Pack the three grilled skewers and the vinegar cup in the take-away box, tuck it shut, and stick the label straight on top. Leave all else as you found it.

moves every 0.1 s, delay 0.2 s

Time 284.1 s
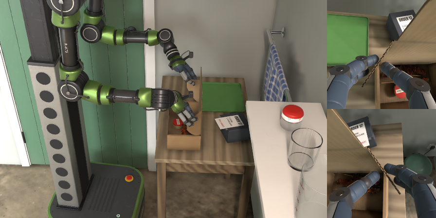C538 R530789610562578511506509401012t500490646i512512647m488527647e412743603 L534789674560578483485491402009t500506645i512487647m488474647e418742713

Rt500504497i500492498m500494499 Lt500493496m500507498
Rt500508495i500488497m500490498 Lt500497500i500505499m500503500
Rt500510494i500488495m500490497
Rt500506497i500491496m500495498 Lt500497499i500506498
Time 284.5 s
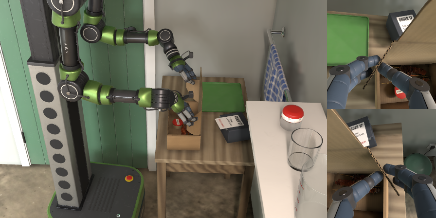C538 R530789610562578511506509401005t500495644i512510647m488524646e412743603 L534789674560578483485491402001t500502642i512490645m488479645e418742713

Rt500504499i500492498m500498500 Lt500495498i500507498m500504499
R499499502502503500500i500492498 L498500499497497501500i500508498
R498499504506508501500 L497499497494492502500t500494498i500508497m500505499
R497499506511513502500t500505498i500491496m500497499 L496499495490487503500
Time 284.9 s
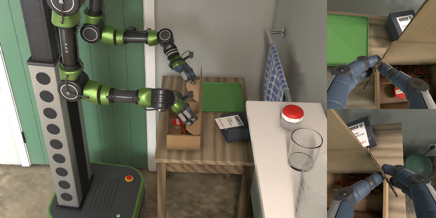C538 R530789610562578511505510401001t500496643i512508647m488520646e412743603 L534789674560578483485490402001t500502643i512490646m488479646e418741713

R497499507513516502500 L497499493488484503500t500493497i500509497m500505499
R497498508514517502500 L497499493487483503500t500492496i500510496m500506498
R498498508514518502500 L498499493486483503500
R498499508514518502500 L498499493486483503500t500491496i500511496m500507498
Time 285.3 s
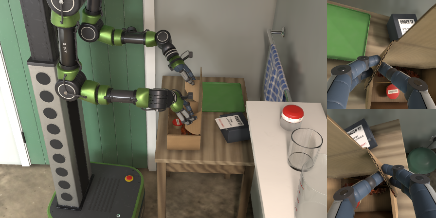C538 R530789612562578511489522403001t500496644i512508647m488520646e409743603 L533788672560579484501479402000t500502644i512490646m488479646e415741715

R498499508514518502500 L497500493486483503500
R495500507512514501500i500492497 L495501494489486501500
R491502505509509499500t500507497i500491497m500496499 L492503496492492499500
R487504503505503496500t500506497i500492497 L487505498495497496500
